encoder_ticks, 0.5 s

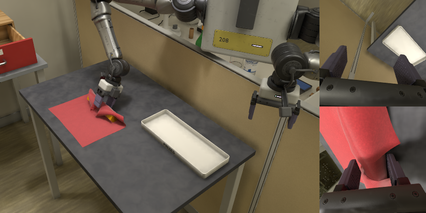R joints 47 95 -109 127 1 -46 24, 244 -510 32, 43 -25 -87, -75 44 -50, 54. L joints 91 39 -82 114 95 -98 76, 460 141 327, 0 0 -100, 0 -100 0, 94. Torso joints 366. Base. Camera 1221 71 876, -76 -25 -60, -34 94 4
2579,3133,808,3489,2061,1521,2322,54,3085,2492,1116,3349,3123,937,2910,94,366,0,0,2048

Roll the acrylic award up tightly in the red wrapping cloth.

2579,3131,808,3488,2061,1520,2322,22,3085,2492,1116,3349,3123,937,2910,94,366,0,0,2048
